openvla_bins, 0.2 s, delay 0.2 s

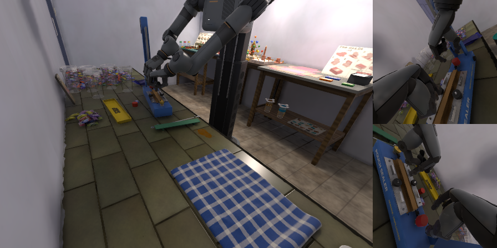R -210 -264 994, -34 72 60, -64 30 -71, 25, tips 17 18 124, 26 75 125, 6 44 75, -13 41 67. L -159 -181 886, -28 78 57, 87 45 -19, 0, tips 24 -44 81, 23 -47 124, 6 -44 75, -13 -41 67. Base. Camera 395, 4 -86 -50

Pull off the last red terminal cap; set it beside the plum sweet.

128 128 128 128 128 128 66 128 128 128 128 128 128 128 128 128 128 128 128 128 128 128 128 128 128 0 128 128 128 128 128 128 128 128 128 128 128 128 128 128 128
